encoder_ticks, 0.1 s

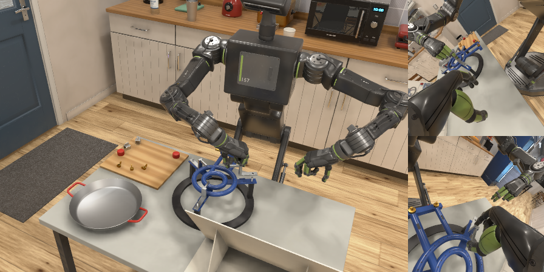R joints 67 11 -61 70 99 -89 -62, 452 38 170, -11 3 -99, -46 88 7, 26, tips 15 19 124, 15 74 125, 7 45 63, -10 43 56, -22 42 51. L joints 64 72 -69 100 117 -75 -68, 396 299 165, -5 -1 -100, -1 100 -1, 66, tips 15 -6 124, 23 -87 125, 6 -87 125, -10 -40 66, -22 -39 60. Torso joints 415. Base. Camera 1446 280 967, -78 -29 -56, -37 93 3
2809,2172,1352,2843,3176,1034,1341,26,15,19,124,15,74,125,7,45,63,-10,43,56,-22,42,51,2780,2871,1268,3183,3384,1199,1274,66,15,-6,124,23,-87,125,6,-87,125,-10,-40,66,-22,-39,60,415,0,0,2048

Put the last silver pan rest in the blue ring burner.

2809,2174,1353,2846,3177,1034,1342,11,17,34,121,17,60,122,7,45,63,-10,43,57,-22,42,51,2780,2871,1268,3183,3384,1199,1274,66,15,-6,124,24,-88,126,6,-88,125,-10,-40,65,-21,-39,59,415,0,0,2048
